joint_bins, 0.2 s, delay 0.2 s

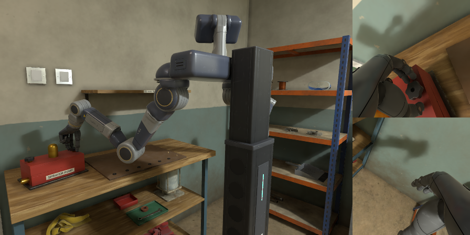R joints 95 50 -17 69 52 -104 -64, 231 -663 114, 0 0 -100, 100 0 0, 96, tips 15 -12 123, 21 106 124, 4 106 125, -13 107 122, -28 104 102. L joints 21 45 9 77 4 -86 -16, 590 415 113, 0 0 -100, -98 -22 0, 45, tips 15 -17 124, 24 -77 125, 6 -77 125, -10 -41 65, -22 -40 58. Torso joints 575. Base. Camera -487 698 398, 74 -66 -13, -67 -74 0

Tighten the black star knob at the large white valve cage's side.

128 128 128 128 128 128 128 255 128 128 128 128 128 128 128 128 128 128 128 128 128 128 128 122 129 126 126 109 124 156 120 128 128 128 128 128 128 128 128 128 128 128 128 128 128 129 128 128 128 128
